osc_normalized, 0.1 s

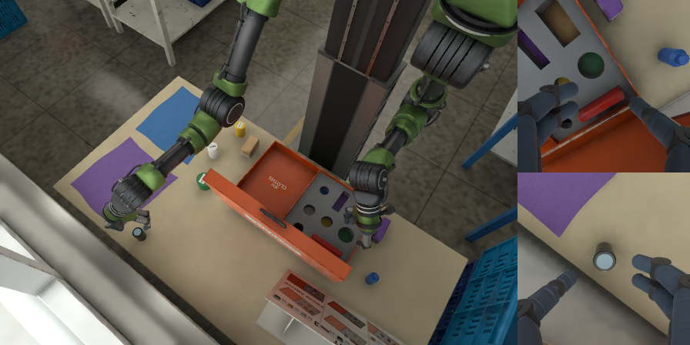R 675 -289 900, 0 0 -100, -74 67 0, 59, tips 0 -38 145, 12 38 146, -12 38 146. L 291 272 951, 0 0 -100, 65 76 0, 55, tips 0 37 146, 12 -35 146, -12 -35 147. Base. Camera 732 235 1964, -37 -27 -89, -60 80 1

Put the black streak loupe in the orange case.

[0.002, 0.000, -0.006, 0.000, 0.000, 0.000, 0.04, 0.000, 0.000, 0.000, 0.000, 0.000, 0.000, 0.000, 0.000, 0.000, 0.000, 0.000, 0.000, 0.000, 0.000, 0.000, 0.12, 0.000, 0.000, 0.000, 0.000, 0.000, 0.000, 0.000, 0.000, 0.000, 0.000, 0.000, 0.000]
